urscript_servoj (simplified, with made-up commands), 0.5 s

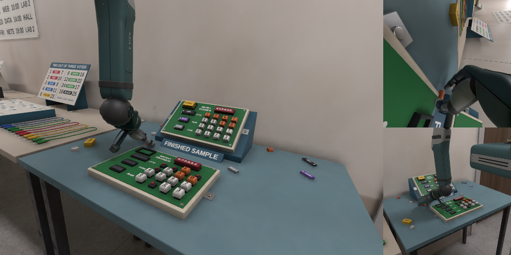R joints -27 84 102 -64 -62, 535 220 16, 71 -23 -67, 31 95 0, 19, tips 15 23 124, 15 70 126, 6 44 74. Torso joints 842. Base. Camera 63 -249 272, 82 50 -29, 53 -85 5
servoj([-0.4767, 1.4714, 1.7768, -1.1189, -1.0748])
rq_move(204)
set_thumb([0.015, 0.023, 0.124])
set_index([0.015, 0.070, 0.126])
set_middle([0.006, 0.044, 0.074])
set_torso([0.842])
set_base([0.000, 0.000, 0.0000])

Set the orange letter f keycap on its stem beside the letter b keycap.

rq_move(241)
set_thumb([0.015, 0.032, 0.124])
set_index([0.016, 0.059, 0.126])
set_base([0.000, 0.000, 0.0003])
